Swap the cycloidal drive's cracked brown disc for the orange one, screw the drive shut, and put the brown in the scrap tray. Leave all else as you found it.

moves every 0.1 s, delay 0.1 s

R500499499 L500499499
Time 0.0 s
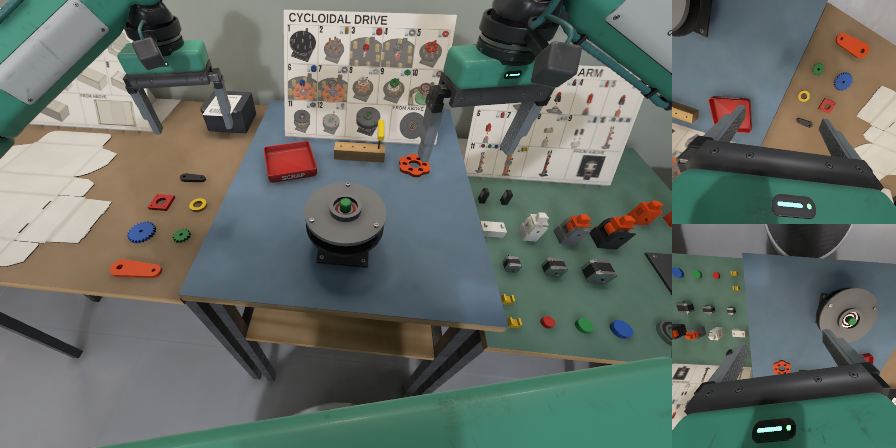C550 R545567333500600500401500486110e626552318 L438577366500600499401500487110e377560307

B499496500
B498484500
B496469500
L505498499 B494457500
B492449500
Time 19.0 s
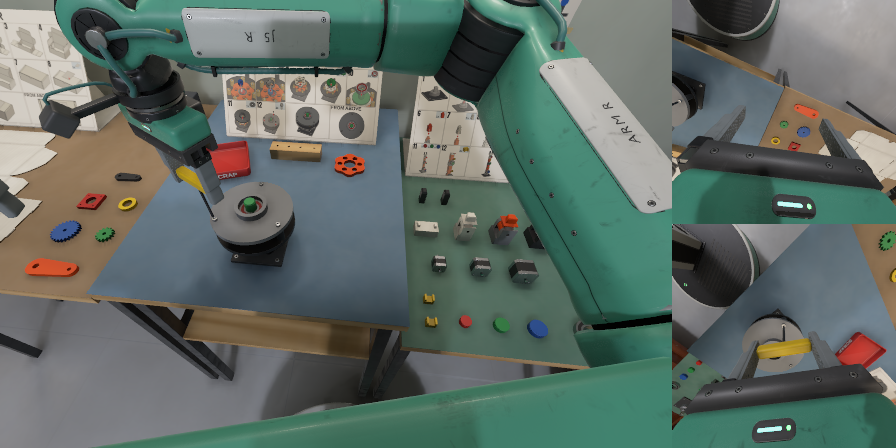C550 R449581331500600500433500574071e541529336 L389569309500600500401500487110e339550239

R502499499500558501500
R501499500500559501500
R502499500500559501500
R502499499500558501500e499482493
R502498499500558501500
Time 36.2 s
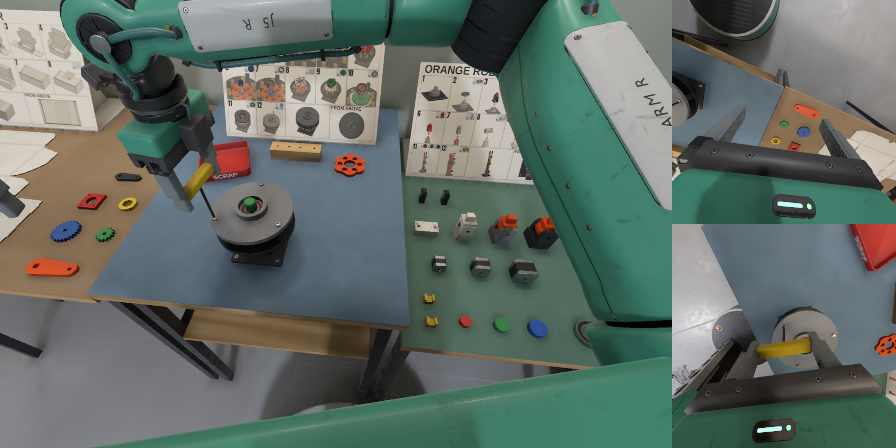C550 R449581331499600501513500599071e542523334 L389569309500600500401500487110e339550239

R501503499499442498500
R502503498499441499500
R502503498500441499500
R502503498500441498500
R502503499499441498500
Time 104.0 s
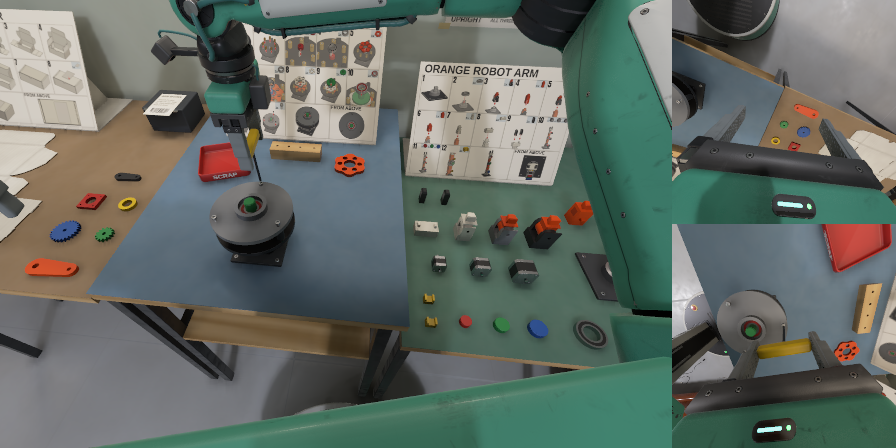C550 R465581353500600500525500597071e555514332 L389569309500600500401500487110e338550239

R501499500500558501500
R501498499501558501500
R502498499501558501500e492483488
R502499499500558501500
R502498498500558502500
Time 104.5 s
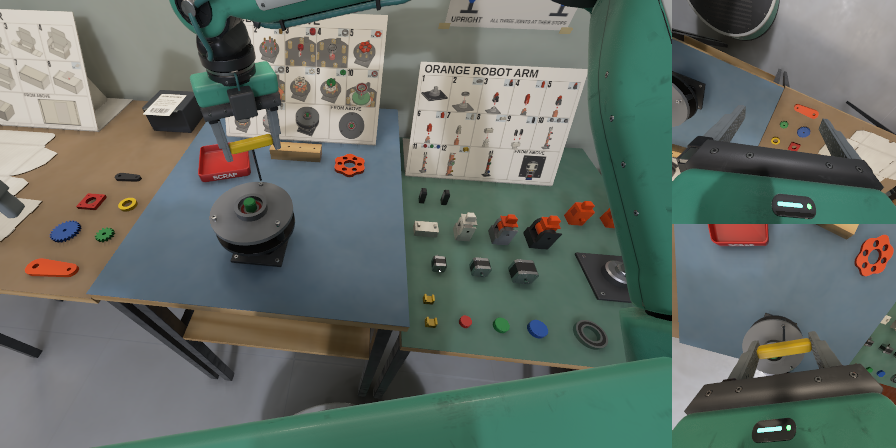C550 R465581353500600500598500520071e551504326 L389569309500600500401500487110e338550239

R502498498500558502500e489481486
R502498498500558501500
R501499497500558501500
R501499497500559501500
R501500498500554501500
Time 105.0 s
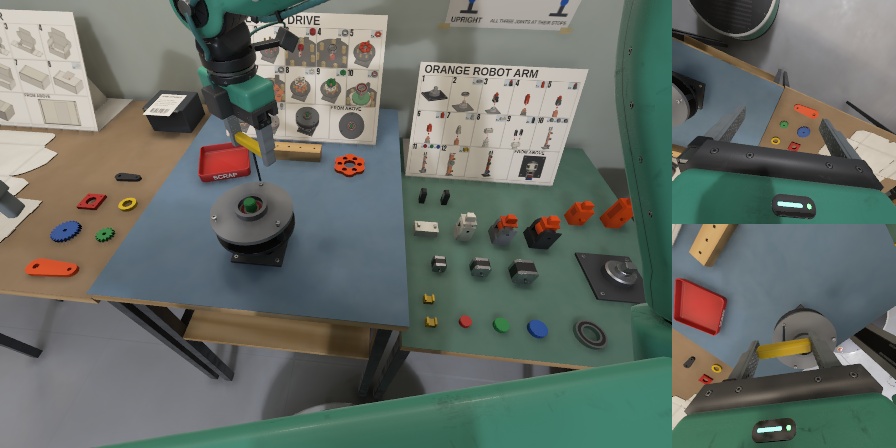C550 R465581352500600500569500427071e547495319 L389569309500600500401500487110e339550239

R501503498500533501500
R501505499
R502503500500497500500
R502500499500487499500
R502499499500468499500
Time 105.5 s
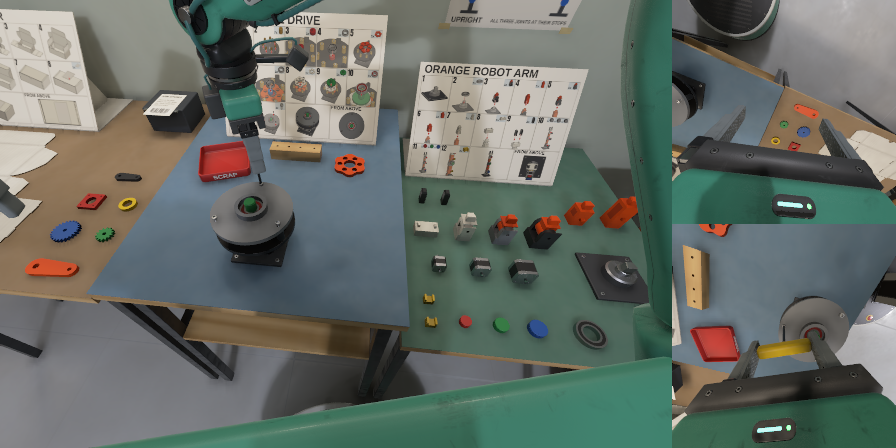C550 R465583352500600500539500408071e543492315 L389569309500600500401500487110e339550239

R502500500500450499500
R502500501500444499500e510519518
R501500501500442499500
R501500501500442499500
R501501501500442499500
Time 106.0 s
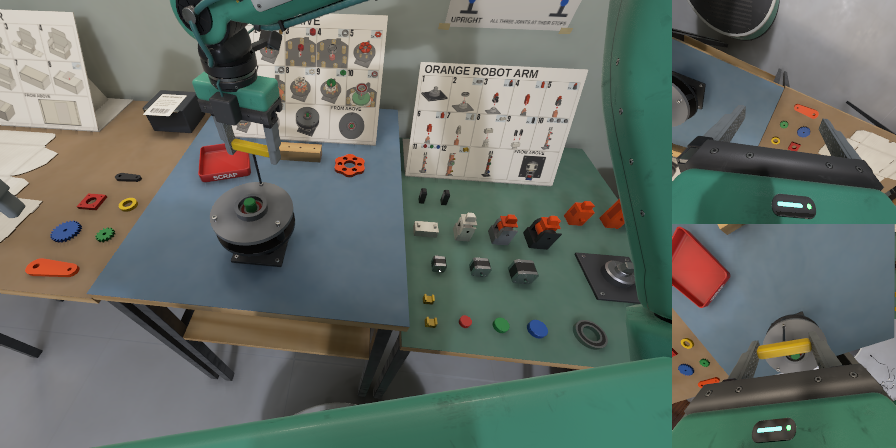C550 R465583353500600500598500480071e549500323 L389569309500600500401500487110e339550239

R501501501500442499500
R501501501501442499500e505519512
R501501501501441499500
R501501500501441499500
R501501500500442499500e503517509
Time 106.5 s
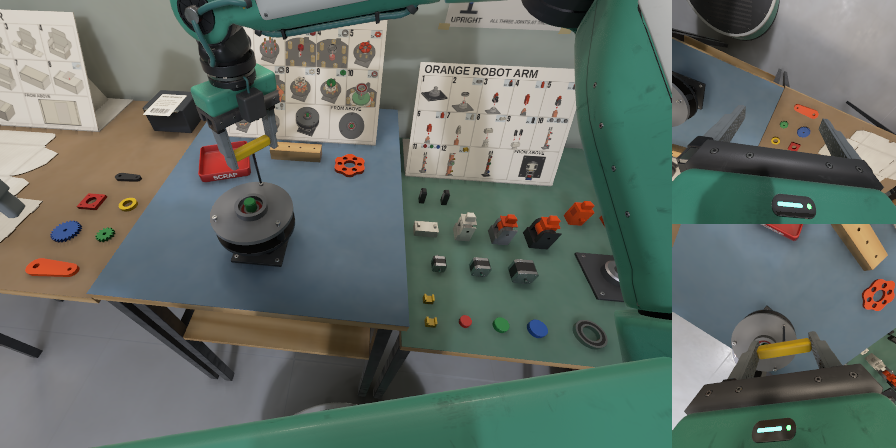C550 R465583353500600500561500579071e553510330 L389569309500600500401500487110e339550239

R501500500500442499500
R501500500500442499500
R501500500501442499500
R502500499501442500500e500515507
R502500499500442500500
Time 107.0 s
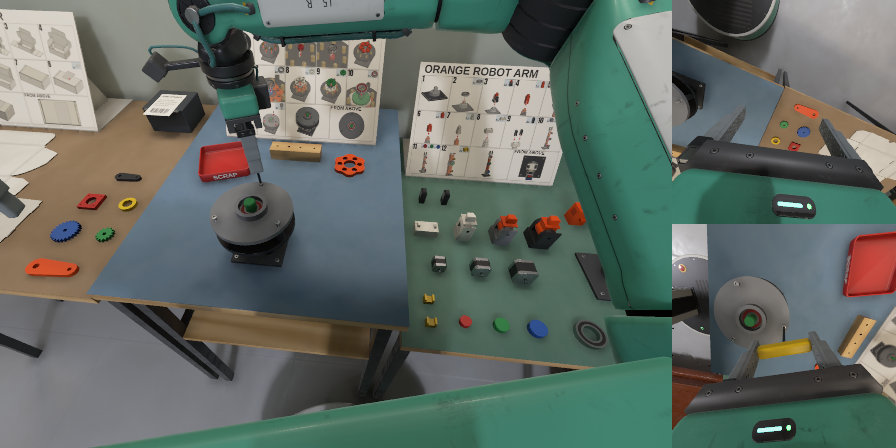C550 R465583353500600500446500584071e556521335 L389569309500600500401500487110e339550239

R501500500500442499500
R501501499500442499500e498513505
R501501499500442499500
R501501499500442499500
R502501499500441499500
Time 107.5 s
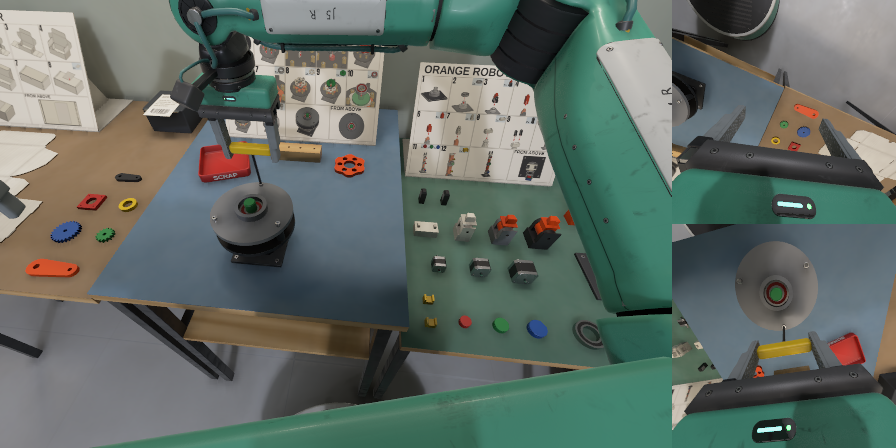C550 R465583353500600499400500501071e556527337 L389570309500600500401500487110e338550239

R502501499500442500500
R502501499500442500500e499510503
R501501499500446499500
R501501499500467499500
R501501499500488500500
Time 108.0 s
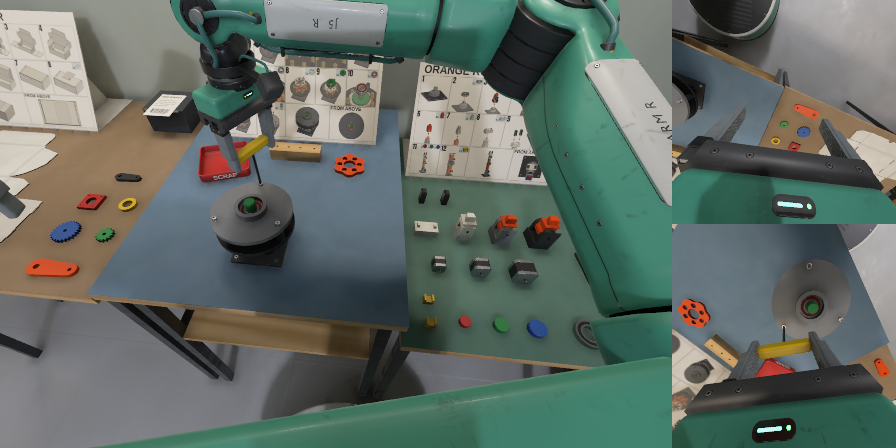C550 R465583353500600500449500414071e557532339 L389569309500600500401500487110e338550239

hold
hold
R501497499500504500500
R501494499500512500500
R501493499501531500500
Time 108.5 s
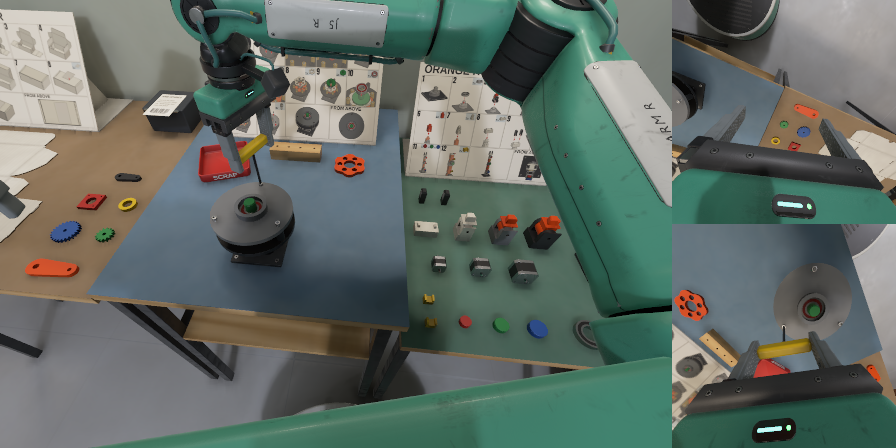C550 R465582353500600499446500416071e557532339 L389569309500600500401500487110e338550238

R501496499501549500500
R500498499500556501500e498489496
R500499499500558502500
R501499499500558501500
R501499500500558501500
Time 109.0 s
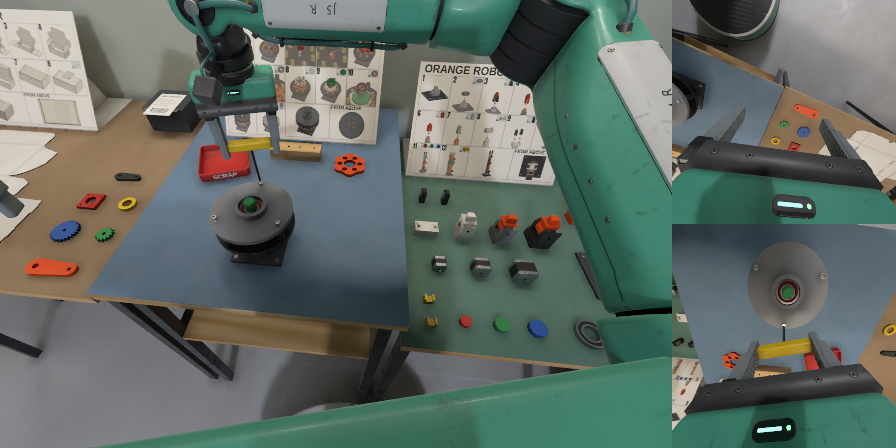C550 R465581353500600500400500492071e556527337 L389569309500600500401500487110e339550239

R500498500500559501500e497486495
R501499500500559501500
R501498500501558501500
R501499500501558501500
R502499500500558501500e497485493
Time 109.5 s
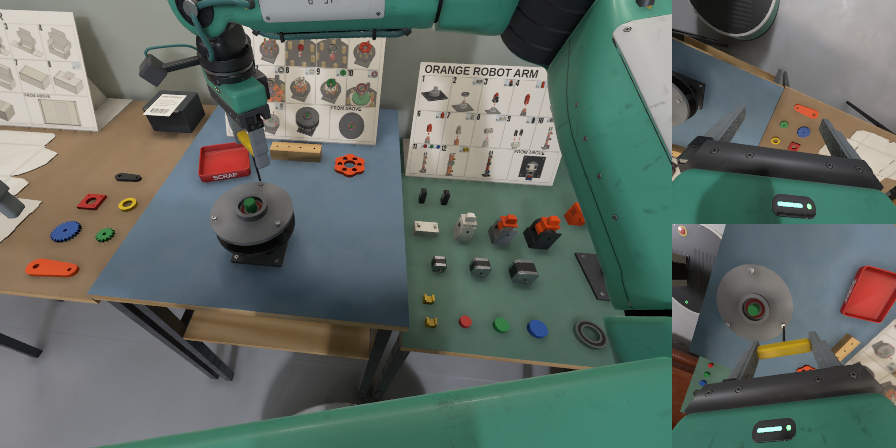C550 R465581353500600500450500586071e556520335 L389569309500600500401500487110e338550239

R502499500500559502500
R502498500501558502500
R502498499500558501500
R502498499500558501500e492483490
R501499500500559501500
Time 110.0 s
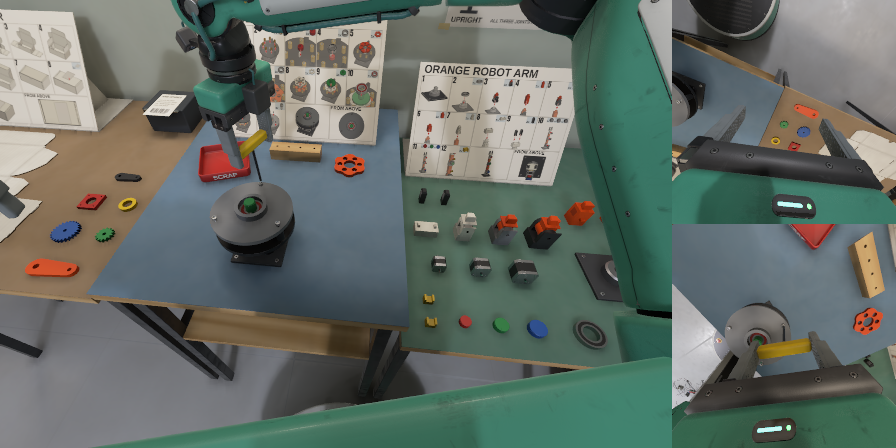C550 R465581353500600500556501583071e555512331 L389569309500600500401500487110e338550239

R501499499500558501500
R502498499500558501500
R502498498501559501500e489481486
R502498497501559501500
R502498497500558501500
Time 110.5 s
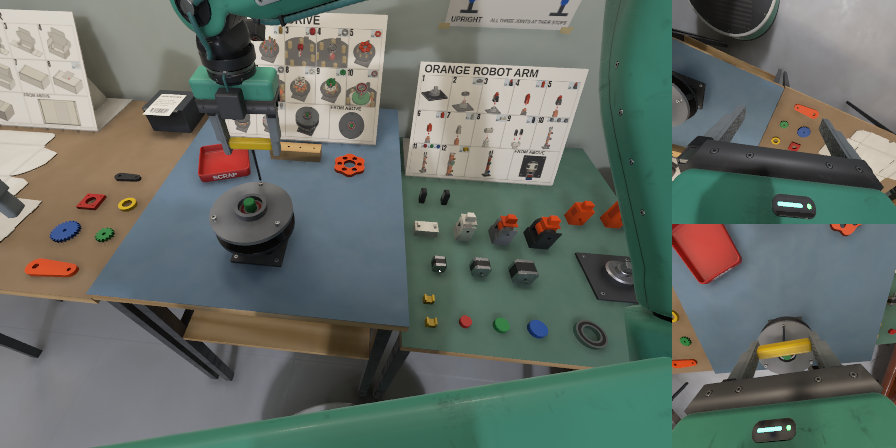C550 R465581353500600501599500486071e551502324 L389569309500600500401500487110e338550239

R502499498500558501500e485483484
R501499498500558501500
R500500498500554501500
R501503498500534501500
R502505499
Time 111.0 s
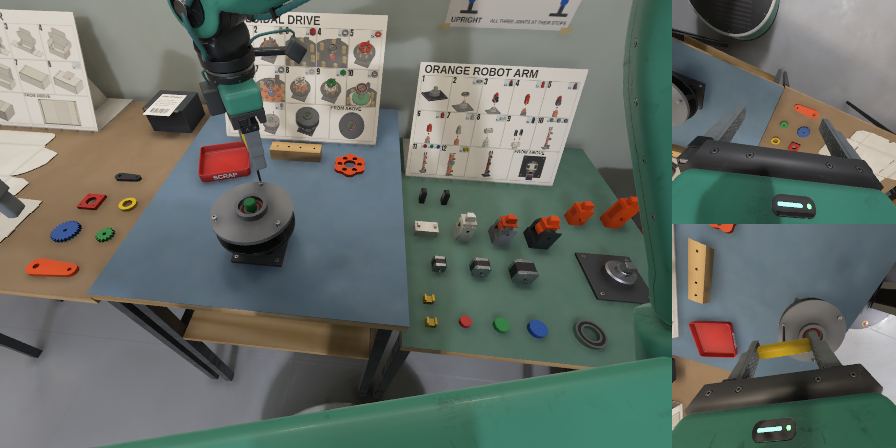C550 R465582352501600500537500407071e544492315 L389569309500600500401500487110e339550239

R502503500500496500500
R502501499500486500500
R502500500500468499500
R502499500500450499500
R502500501500443499500
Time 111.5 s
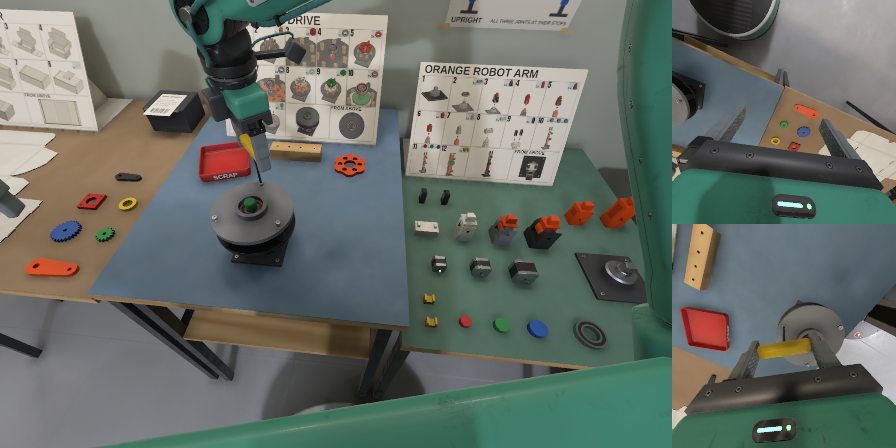C550 R465583352500600500565500424071e545494317 L389569309500600500401500487110e339550239

R502500501500442499500e509520517
R501500501500442499500
R501500501501442498500
R501500501501442499500
R502500501500443499500
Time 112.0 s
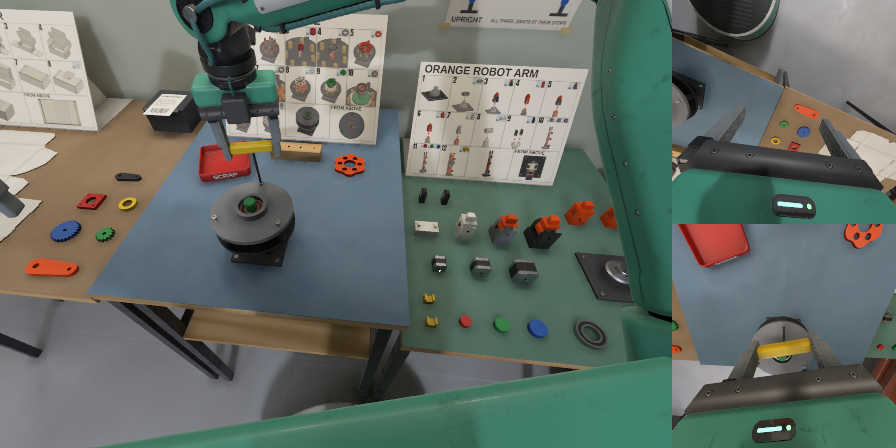C550 R465583353500600500597500525071e551504326 L389569309500600500401500487110e339550239

R502500501500442499500e503518511
R501501500501442499500
R501501500501442499500
R501501500501442499500
R502501500500442499500e501516508
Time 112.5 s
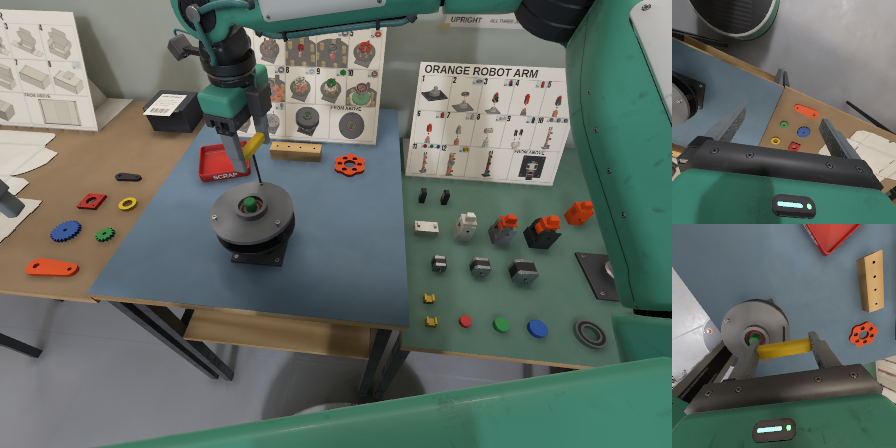C550 R465582353500600499510501599071e555516333 L389569309500600500401500487110e339550239

R502501500500442499500
R502501500501442499500
R502500499501442499500
R502501500501442499500e498513505
R501501499500442499500
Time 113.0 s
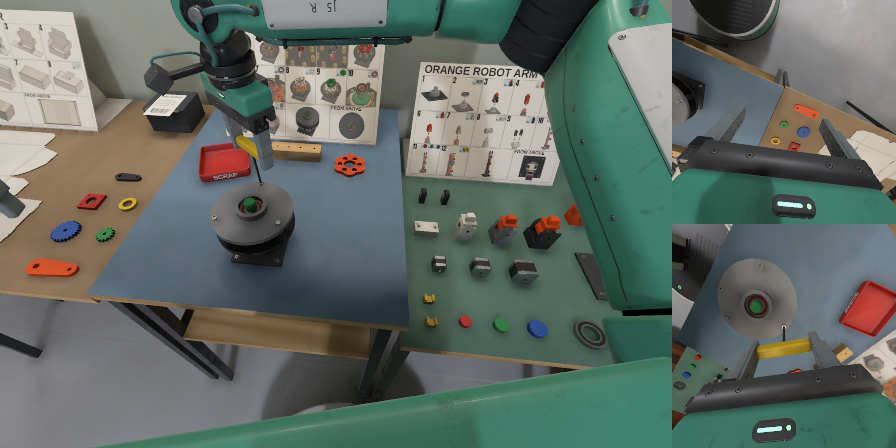C550 R465583353499600499422500562071e556523336 L389569309500600500401500487110e339550239

R501501499501442499500
R501501499501442499500
R502501499500442499500
R502501499500442499500e498510503
R502501499500441499500
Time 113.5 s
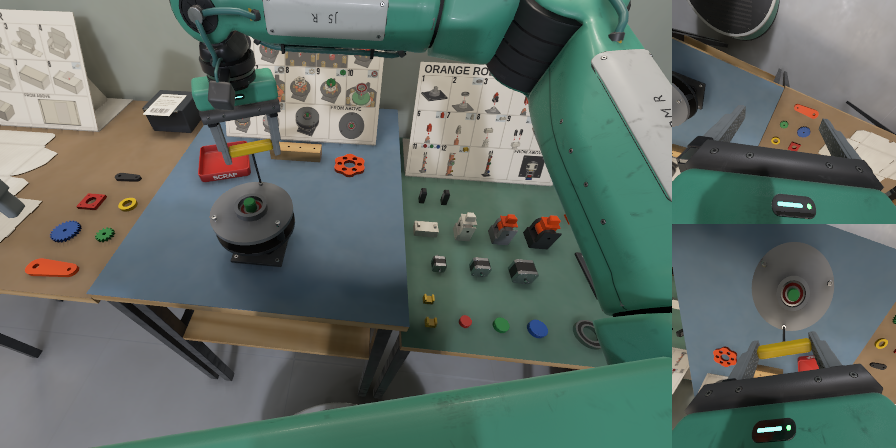C550 R465582353500600500409500458071e557530338 L389569309500600500401500487110e339550239

R502501499500445499500
R501501499500466499500
R501501499
hold
hold
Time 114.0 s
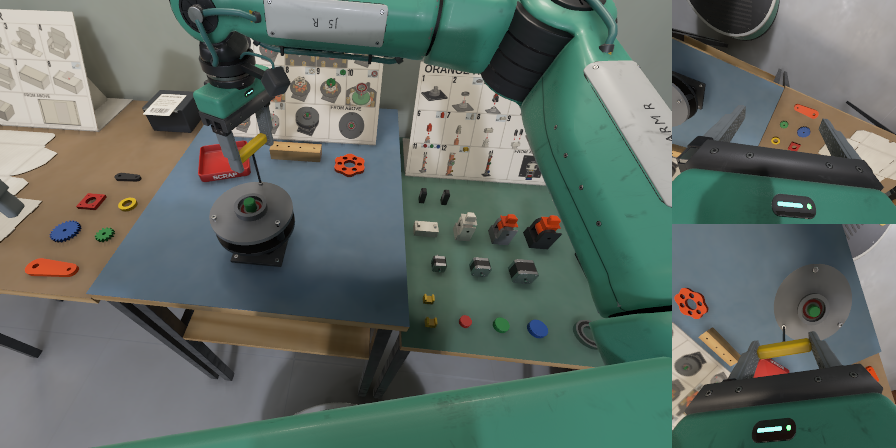C550 R465582353500600500453500412071e557533339 L389569309500600500401500487110e338550239

R501497499500504500500
R501494499500511500500
R501493499500530500500
R501496498501549501500e498488497
R501499499501557501500e499487496
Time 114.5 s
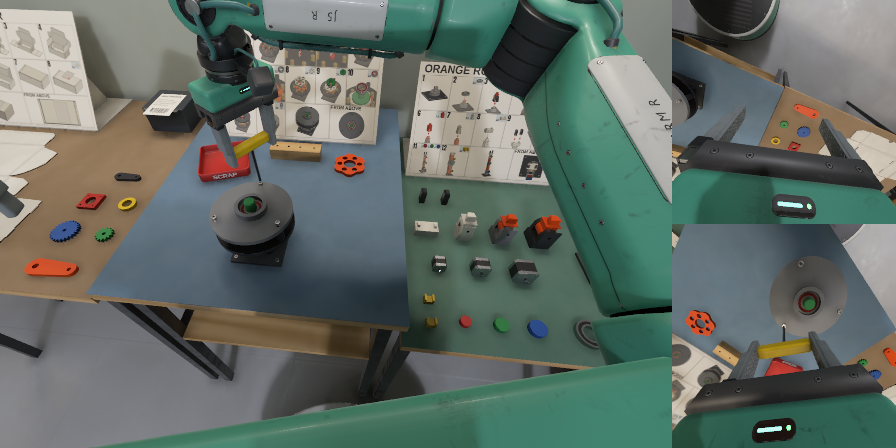C550 R465581353501600500427500432071e556531339 L389569309500600500401500487110e338550239

R500499499500558501500
R500499500500559502500
R500498500500558502500e498488496
R501498499500558501500
R501499499500559501500
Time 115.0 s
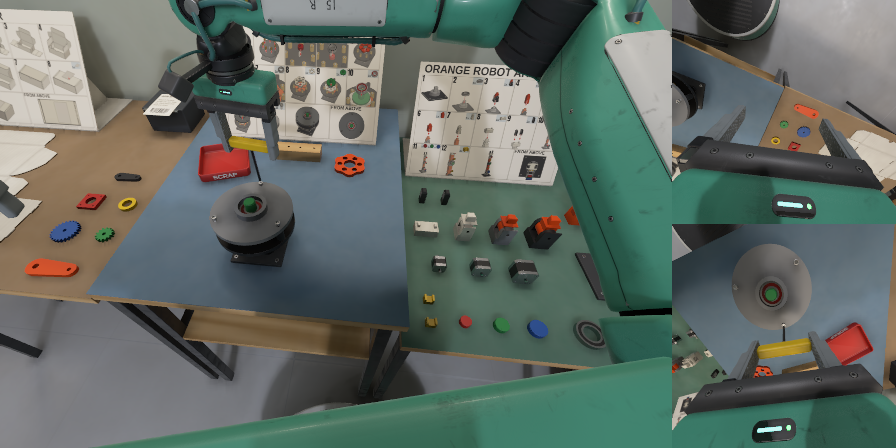C550 R465581353500600500407500536071e556524336 L389569309500600500401500487110e338550238

R501499500500558501500
R501499501500558501500e496486494
R502498501501558501500
R502498500501558501500
R502499499500558501500e495486492
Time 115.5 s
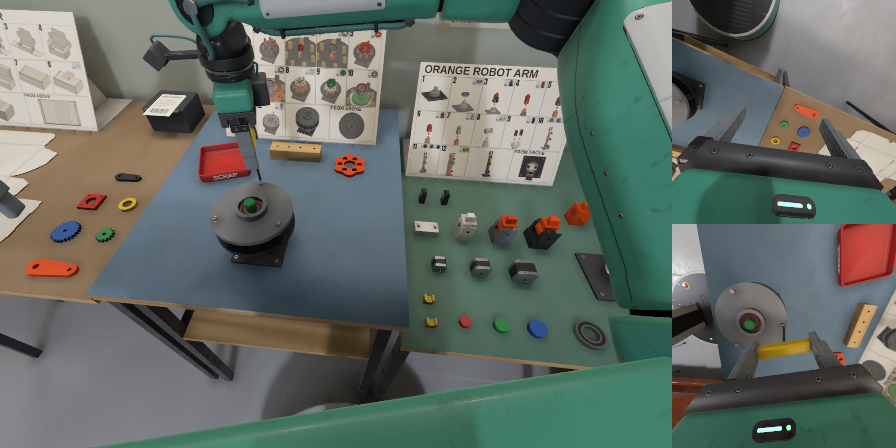C550 R465581353500600500492500600071e555517333 L389569309500600500401500487110e339550238

R502499500500559501500
R502498500500559501500
R502498499501558501500e493483490
R502498499501558501500
R501498499501558501500
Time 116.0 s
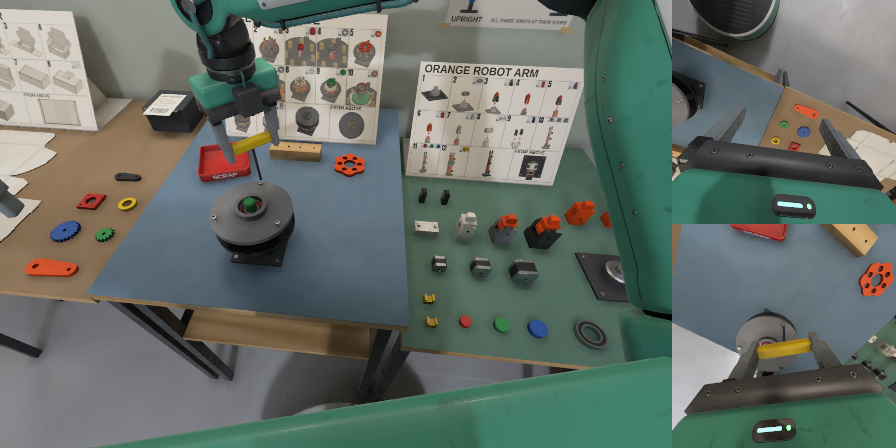C550 R465581353500600500591500540071e552506327 L389569309500600500401500487110e338550239

R501499498500558502500e490482487
R502499498500558502500
R502498498500558501500
R501499497500558501500
R501499497500558501500
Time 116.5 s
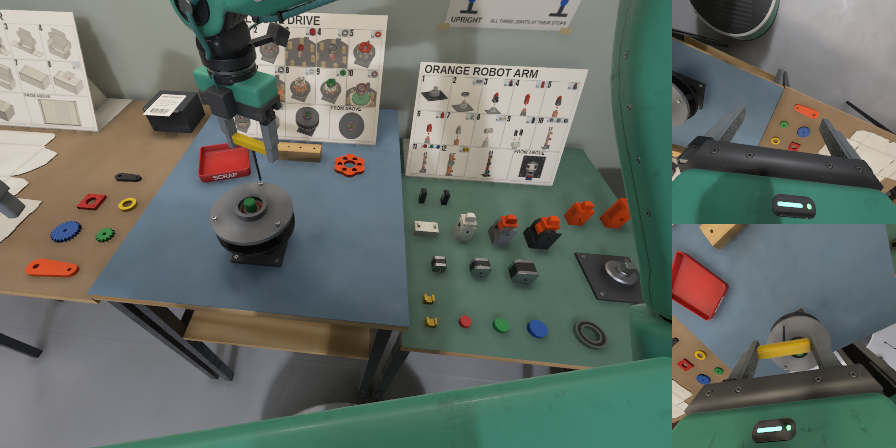C550 R465581353500600500583500444071e548497320 L389569309500600500401500487110e338550239

R501500498500554501500e483484482
R501502499500533501500
R501505499
R502504499500496500500
R502501499500487499500
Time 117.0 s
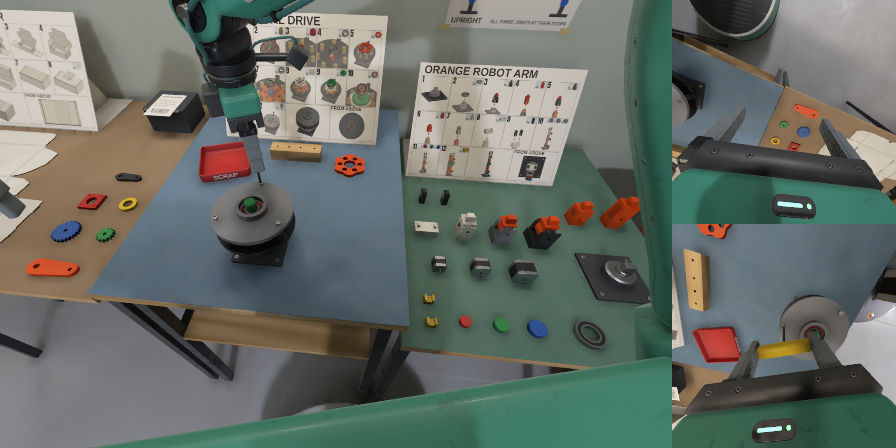C550 R465583352500600500535500406071e543491314 L389569309500600500401500487110e339550239

R502499500500469499500
R502499500500452499500
R502500501500446499500
R502500501500445499500
R501500501500444499500
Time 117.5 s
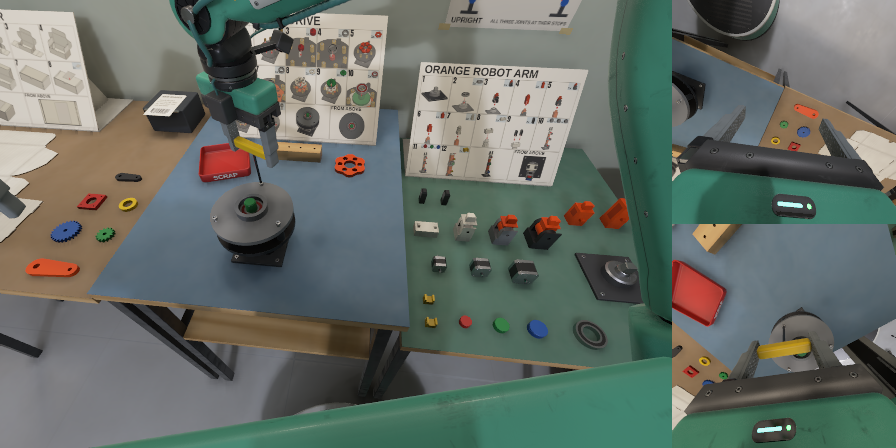C550 R465583353500600500590500456071e548497320 L389569309500600500401500487110e339550239

R501500501500444499500
R501500501500444499500e505519513
R502500501500444499500
R502501500501444499500
R502501500501444499500
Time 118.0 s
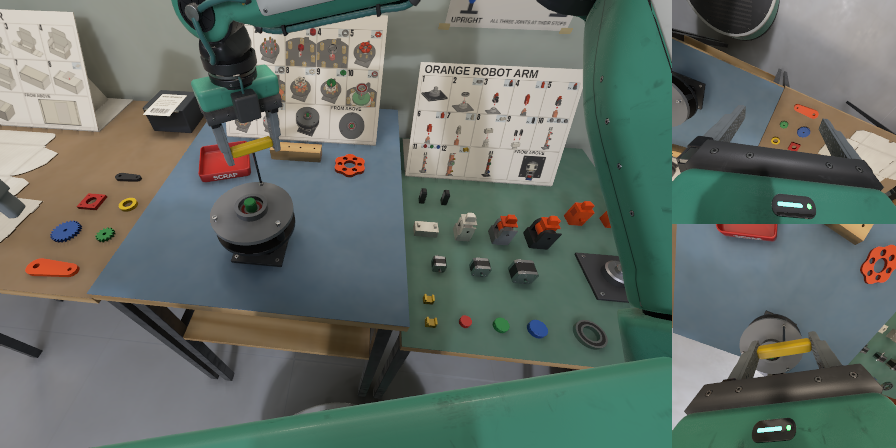C550 R465582353500600499581501559071e553508328 L389569309500600500401500487110e339550239

R501501500501444499500e501517509
R501501500500444499500
R501501500501444499500
R502501499501444499500
R502501499501445499500e499513506
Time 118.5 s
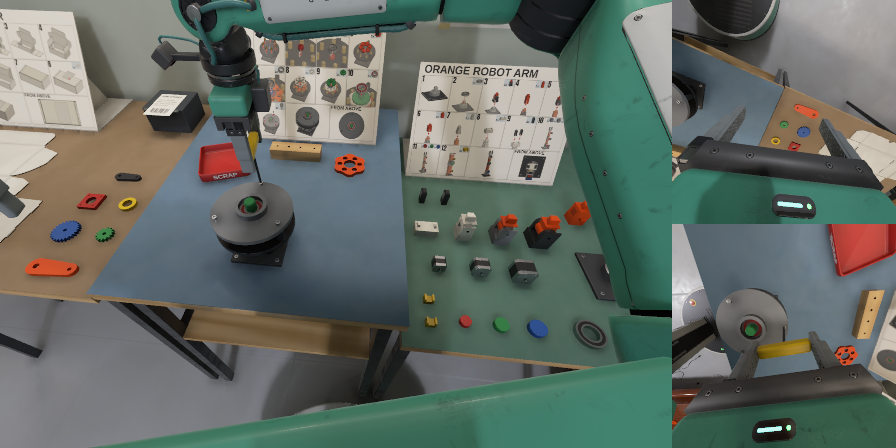C550 R465582353499600499487501599071e555517333 L389569309500600500401500487110e339550239

R502500500501444499500
R501500499501444498500
R501501499501444498500
R502501499500444499500e499511504
R502501499500448499500
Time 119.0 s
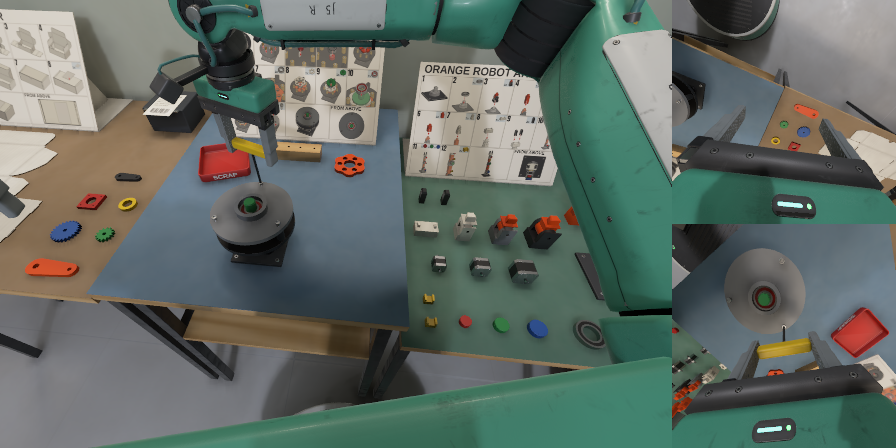C550 R465582353500600500406500535071e556524337 L389569309500600500401500487110e339550239

R502501499500468499500
hold
hold
hold
R501497499501504500500
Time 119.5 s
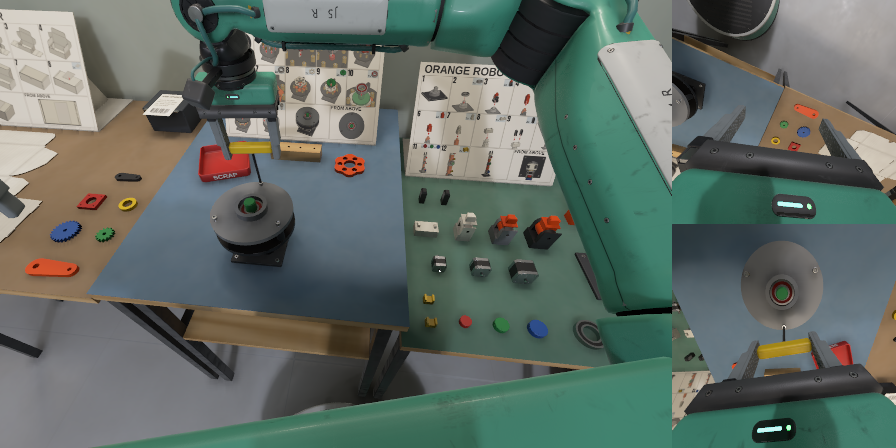C550 R465582353500600499400500497071e557527338 L389569309500600500401500487110e339550239

R501494499501511500500
R501493499500529500500
R501496499500548500500
R500499500500555501500
R500499500501556501500e497486494
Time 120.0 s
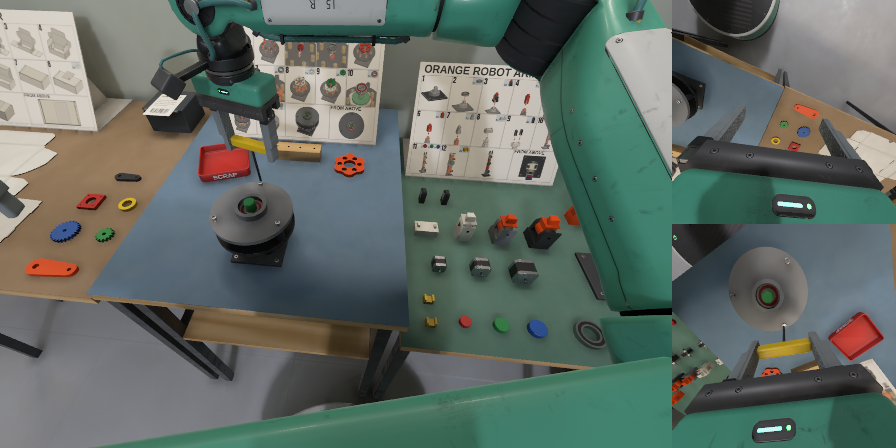C550 R465581353500600499413501549071e556524336 L389569309500600500401500487110e338550239

R501498500500556501500
R501498499500557501500
R502499500500556501500e496485493
R502499500501556501500
R502498500501556501500
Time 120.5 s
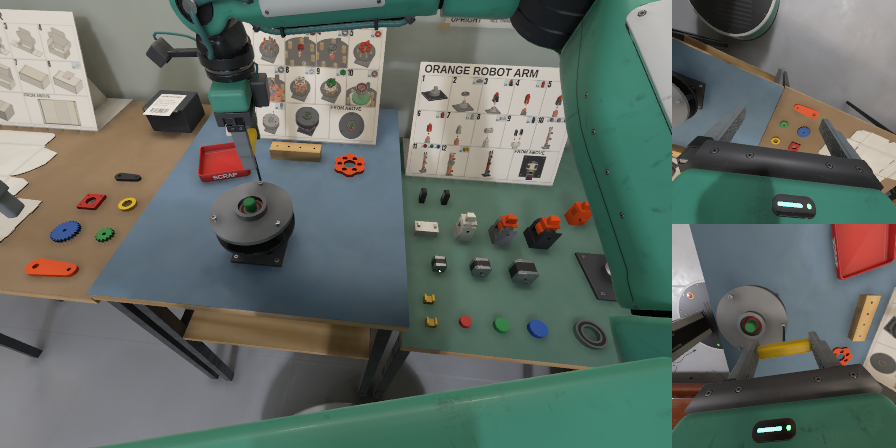C550 R465581353500600500513500599071e555514332 L389569309500600500401500487110e338550239

R502499500500556501500
R502499500500557501500
R501499499501556501500e492483489
R501498499501556501500
R502498498500556501500
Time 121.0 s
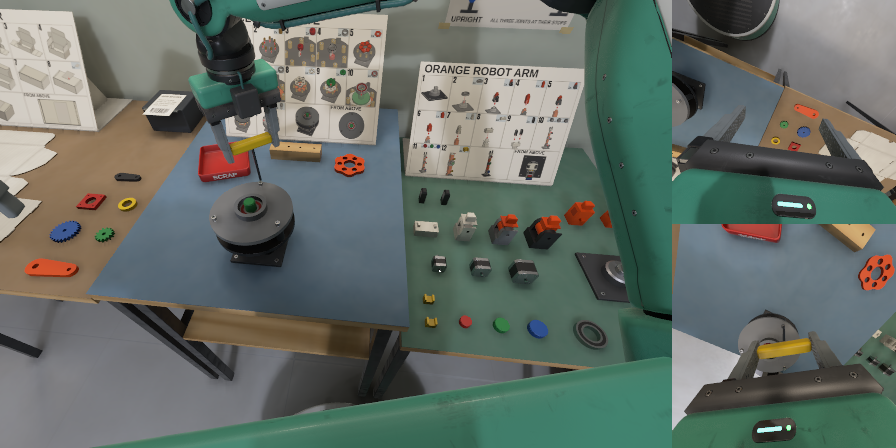C550 R465581353500600500589500545071e553507328 L389569309500600500401500487110e338550238

R502498498500556501500e490483487
R502498498501557501500
R501498498501556501500
R501499498500556502500
R502499498500556502500e485484484
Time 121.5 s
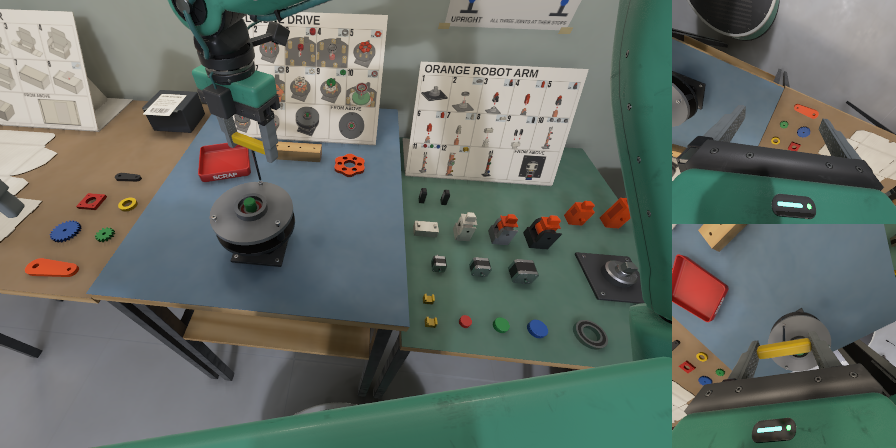C550 R465581353500600501582500443071e548497320 L389569309500600500401500487110e339550239

R502500498500552501500
R501502498500532501500
R501505499
R501504500500496500500
R502501499500486499500
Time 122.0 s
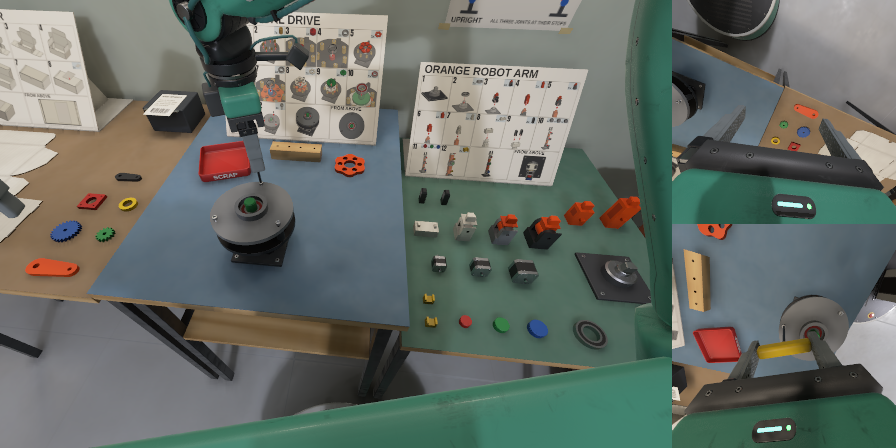C550 R465583352500600500535500406071e543491314 L389569309500600500401500487110e339550239

R502499499500469499500
R502499500500453499500
R502500501500446499500
R502500501500444499500
R501500501500444499500e507519515
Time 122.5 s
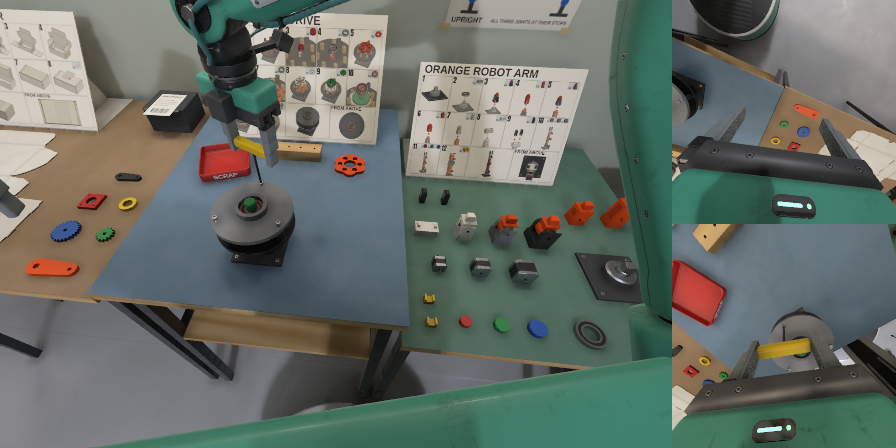C550 R465582353500600500594500467071e550500322 L389569309500600500401500487110e339550239

R501500501500444498500
R501500501501444499500
R502500501500444499500
R502500500500444499500
R502501500501445499500e503516510
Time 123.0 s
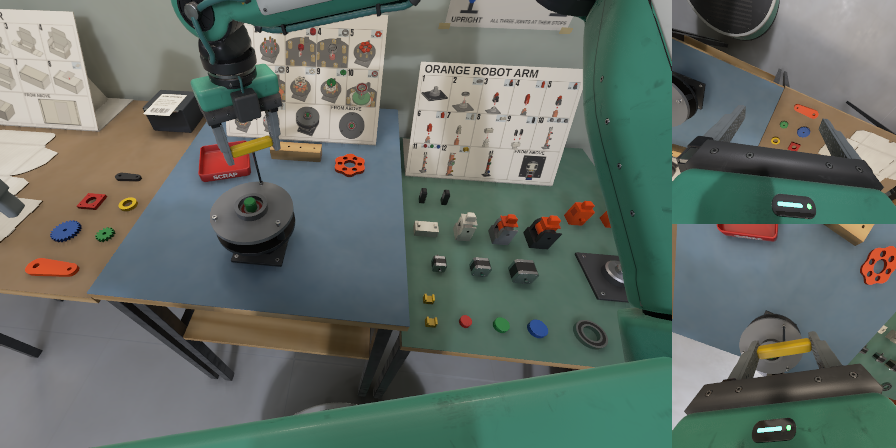C550 R465582353500600499574501567071e554510330 L389569309500600500401500487110e339550239

R502501500501445499500
R501501500501444499500
R501501500501444498500
R502501500500444498500e499516507
R502501500500444499500
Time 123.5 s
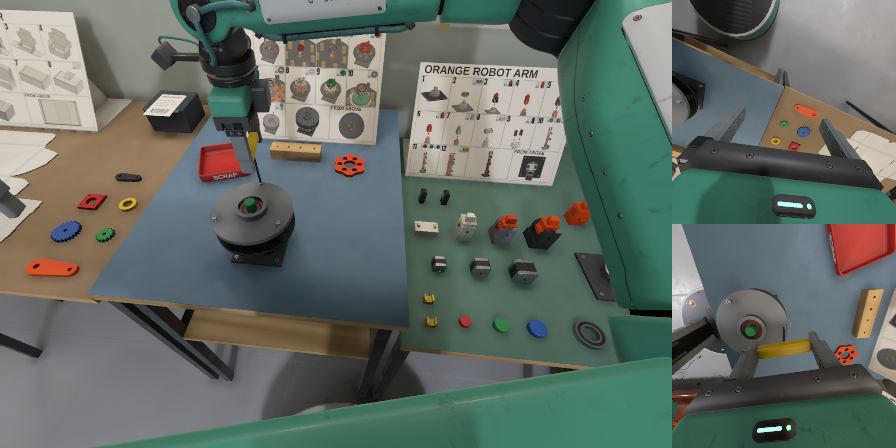C550 R465582353500600500487500599071e555517334 L389569309500600500401500487110e339550239

R502500499501445499500
R502501499501444499500e499512505
R502501499500444499500
R502501499500444499500
R502501499501448499500
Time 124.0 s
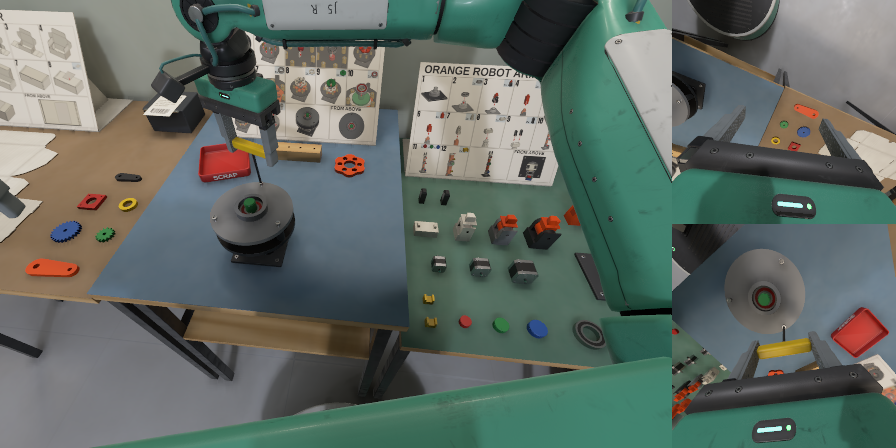C550 R465582353499600499407500536071e557524337 L389569309500600500401500487110e339550239

R501501499501468499500
R501501500500489499500
R501501500500498499500
hold
hold
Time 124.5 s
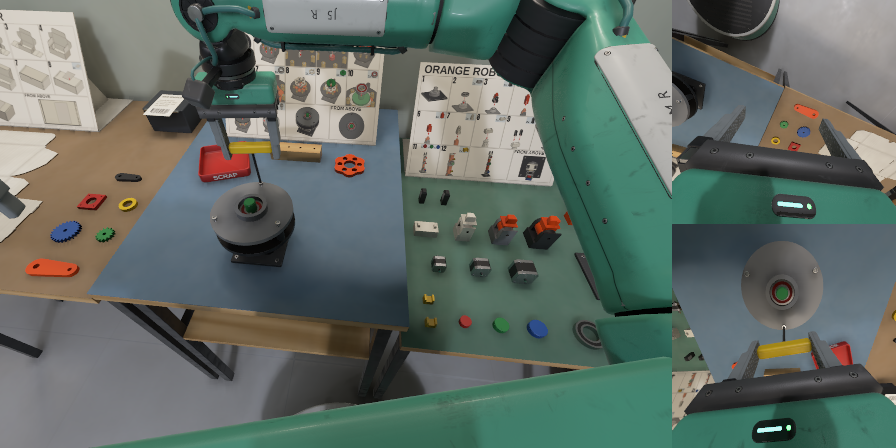C550 R465582353500600499400500496071e556528338 L389569309500600500401500487110e339550239

R501497499501505500500
R501494499501512500500
R501493499501529500500e496489496
R501496499501547501500e497486495
R501498499500555501500e497487495
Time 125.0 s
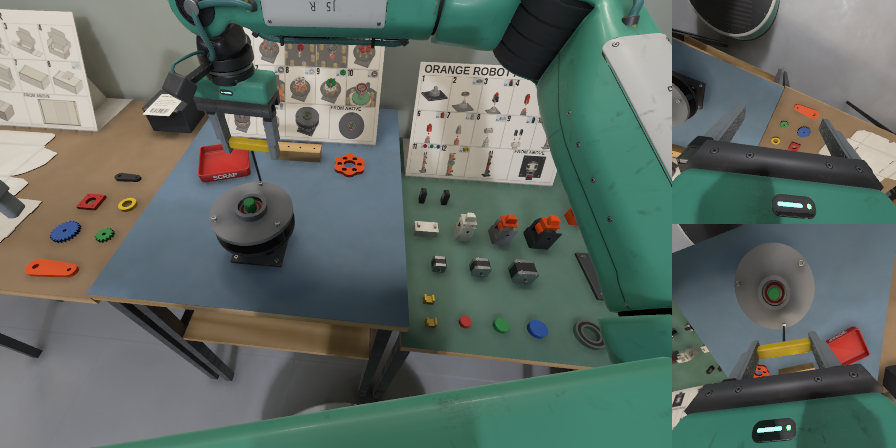C550 R465581353500600500404500529071e556525337 L389569309500600500401500487110e338550238

R501499500500556501500
R501499500500557501500
R501498500500557501500
R501498500500556502500e496485493
R501499500501556501500
